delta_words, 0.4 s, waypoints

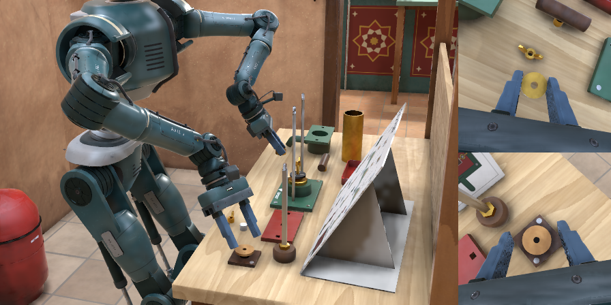R 14 625 1086, 39 82 -42, -74 1 -68, 58. L 135 623 1599, 57 82 -6, -8 -1 -100, 31. Base. Camera 681, -1 37 93, 100 3 0

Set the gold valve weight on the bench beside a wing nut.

R up 1 L right 8 down 28 away 30 ccw 2 close 14 B500500500
